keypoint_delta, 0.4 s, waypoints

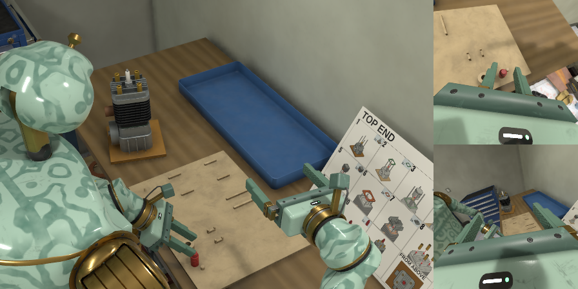R 110 720 770, -44 7 90, 90 9 43, 110. L -68 1027 882, 74 67 -3, -4 0 -100, 35. Base. Camera 1109, 0 64 77, 100 1 0

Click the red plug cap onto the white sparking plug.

R500500500 L508548501500501500500501500 B500500500
